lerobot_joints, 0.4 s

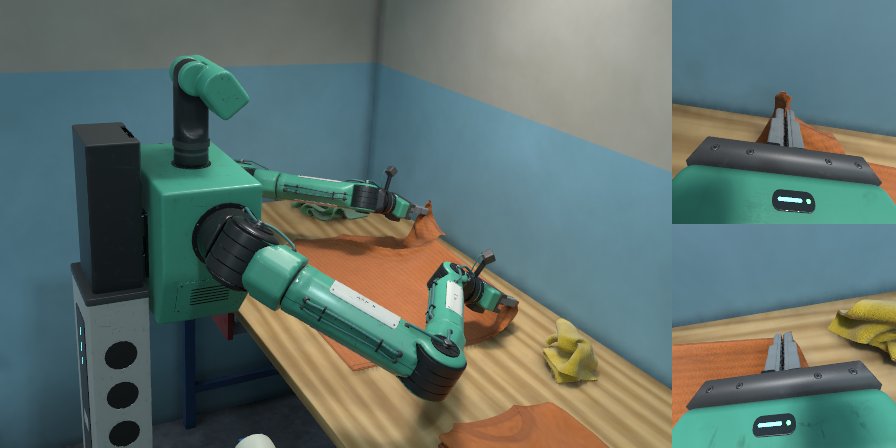R joints 60 43 -72 100 6 -57 73, 766 -223 871, 92 -1 -39, 0 -100 2, 3. L joints 63 43 -70 90 5 -47 72, 831 264 916, 96 0 -29, 0 -100 0, 3. Torso joints 549. Base. Camera -392 -1460 1696, 44 82 -37, 89 -45 6
{"right_j1.pos": 59.6, "right_j2.pos": 43.1, "right_j3.pos": -71.9, "right_j4.pos": 100.4, "right_j5.pos": 5.6, "right_j6.pos": -57.4, "right_j7.pos": 72.7, "right_grip.pos": 3, "left_j1.pos": 63.4, "left_j2.pos": 42.6, "left_j3.pos": -70.0, "left_j4.pos": 90.2, "left_j5.pos": 5.1, "left_j6.pos": -46.7, "left_j7.pos": 72.0, "left_grip.pos": 3, "t1.pos": 548.7, "forward.pos": 0.0, "left.pos": 0.0, "turn_left.pos": 0.0}

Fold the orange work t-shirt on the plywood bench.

{"right_j1.pos": 60.8, "right_j2.pos": 42.1, "right_j3.pos": -72.2, "right_j4.pos": 98.3, "right_j5.pos": 10.0, "right_j6.pos": -57.6, "right_j7.pos": 70.2, "right_grip.pos": 0, "left_j1.pos": 64.1, "left_j2.pos": 40.2, "left_j3.pos": -70.9, "left_j4.pos": 84.8, "left_j5.pos": 8.8, "left_j6.pos": -45.1, "left_j7.pos": 69.4, "left_grip.pos": 1, "t1.pos": 548.7, "forward.pos": 0.0, "left.pos": 0.0, "turn_left.pos": 0.0}
